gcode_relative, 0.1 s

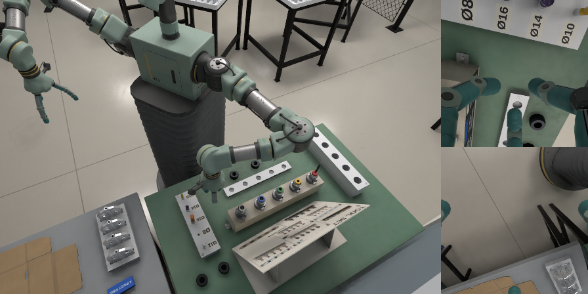R 397 -335 318, 0 0 -100, 0 100 0, 142, tips 0 -82 147, 71 41 147, -71 41 147. L 341 358 134, 0 0 -100, 14 -99 0, 36, tips 0 26 147, 23 -13 147, -23 -13 147. Base. Camera 724 598 1044, -52 -28 -80, -49 87 1

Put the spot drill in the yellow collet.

T1 G91 G1 X0.0 Y-0.3 Z-0.1
T2 G91 G1 X7.5 Y-21.6 Z-4.2 A-0.3 B0.1 C-1.8 S36.3
